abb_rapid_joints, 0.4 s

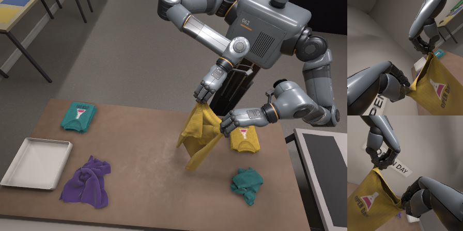R joints 86 48 -81 129 35 -94 94, 537 19 552, 32 -11 -94, 95 10 31, 0, tips 16 47 120, 24 53 123, 6 58 125, -13 51 121. L joints 24 52 -10 129 59 -67 3, 581 160 553, 32 -13 -94, -66 68 -32, 0, tips 17 -44 122, 24 -58 125, 6 -56 124, -13 -50 121. Torso joints 931. Base. Camera 926 155 1085, -41 -28 -87, -67 74 7
T_ROB_R: MoveAbsJ [86.4,47.6,-81.2,129.5,34.9,-93.6,94.4], vmax, fine, tool0;
T_ROB_R: g_MoveTo 0.0;
T_ROB_R: Set_thumb [15.9,46.5,120.2];
T_ROB_R: Set_index [24.0,52.8,123.3];
T_ROB_R: Set_middle [5.6,58.0,125.1];
T_ROB_R: Set_ring [-12.9,50.7,121.2];
T_ROB_L: MoveAbsJ [23.7,52.2,-10.4,128.7,59.4,-66.7,2.6], vmax, fine, tool0;
T_ROB_L: g_MoveTo 0.0;
T_ROB_L: Set_thumb [17.2,-44.0,121.7];
T_ROB_L: Set_index [24.4,-57.7,125.4];
T_ROB_L: Set_middle [5.6,-56.1,124.5];
T_ROB_L: Set_ring [-12.8,-50.1,121.2];
Set_torso [930.6];
Set_base [0.0,0.0,0.0];

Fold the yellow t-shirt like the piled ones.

T_ROB_R: MoveAbsJ [86.1,47.5,-81.5,127.7,34.8,-92.1,93.6], vmax, fine, tool0;
T_ROB_R: Set_thumb [20.1,63.7,111.9];
T_ROB_R: Set_index [23.1,41.1,118.3];
T_ROB_R: Set_middle [5.6,48.3,120.8];
T_ROB_R: Set_ring [-13.0,50.6,121.2];
T_ROB_L: MoveAbsJ [25.0,51.7,-11.6,126.6,59.4,-66.3,1.9], vmax, fine, tool0;
T_ROB_L: Set_thumb [19.9,-64.6,111.3];
T_ROB_L: Set_index [22.4,-38.7,117.3];
T_ROB_L: Set_middle [5.6,-48.8,121.1];
T_ROB_L: Set_ring [-12.9,-50.0,121.2];
Set_base [-94.0,-1.0,1.4];
